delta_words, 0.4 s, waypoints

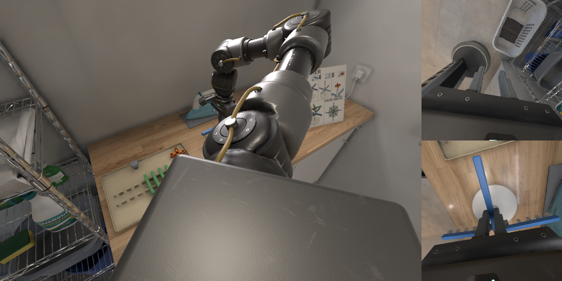R 49 540 621, 0 100 0, -54 0 84, 11. L -361 601 -174, 0 100 0, -70 0 72, 32. Head -74 46. Camera 1626, 0 72 70, 100 0 0

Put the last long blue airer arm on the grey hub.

R down 9 near 1 close 11 L right 0 E500500
